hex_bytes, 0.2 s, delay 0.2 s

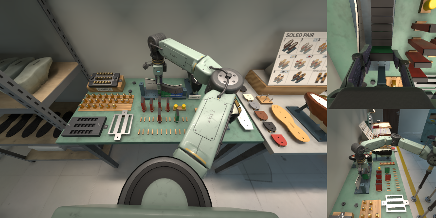R -30 440 570, 0 100 0, 1 0 -100, 50. Base. Head 1 50. Camera 543, 0 77 64, 100 0 0

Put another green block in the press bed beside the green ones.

82A7FF84F800800800A0B800800800800800
